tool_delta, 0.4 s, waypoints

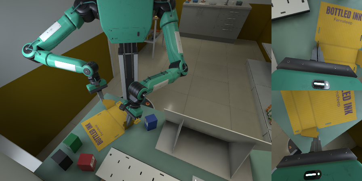R -224 610 599, 18 96 -22, -80 2 -59, 0. L -53 624 427, -28 93 -25, -65 2 76, 1. Base. Camera 672, -1 67 74, 100 1 0

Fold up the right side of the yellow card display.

R548490515496511577500 L497501506499500499499 B500500500
